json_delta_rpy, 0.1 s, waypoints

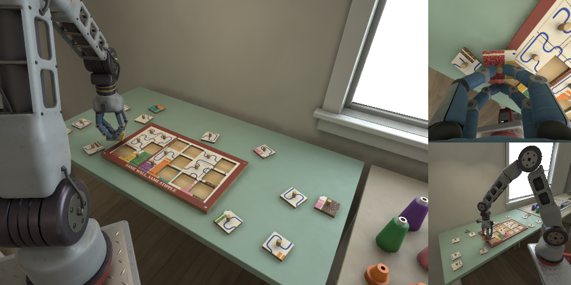R 722 -147 76, -3 6 -100, -34 -94 -5, 6, tips 18 -11 146, 18 12 146, -18 5 146, -18 -5 146. Base. Camera -123 -160 604, 74 -32 -59, -39 -92 1

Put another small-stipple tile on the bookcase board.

{"arm": {"position": {"x": -39.7, "y": -5.9, "z": -0.8}, "rotation": {"roll": 1.7, "pitch": 1.4, "yaw": -30.8}, "grip": 0.00, "thumb": {"thumb_x": 0.0, "thumb_y": 12.8, "thumb_z": -5.6}, "index": {"index_x": 0.0, "index_y": -19.0, "index_z": -8.4}, "middle": {"middle_x": 0.0, "middle_y": -16.5, "middle_z": -8.5}, "ring": {"ring_x": 0.0, "ring_y": 16.5, "ring_z": -8.5}}}
